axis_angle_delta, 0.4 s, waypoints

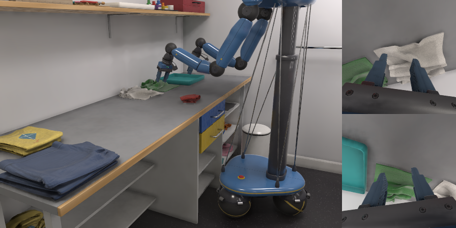R 567 -76 932, 38 4 -93, -47 87 -15, 48. L 630 241 917, 38 -6 -92, 50 86 15, 47. Base. Camera -341 1951 1273, 45 -85 -29, -89 -46 -2

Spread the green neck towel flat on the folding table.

right position: 4.0 -2.4 -2.0; rotation: -0.28 0.10 0.95 22.7; gripper: 4.5
left position: 1.6 -6.6 -1.6; rotation: 0.31 0.09 -0.95 23.0; gripper: 4.4
base: 0.0 0.0 0.0
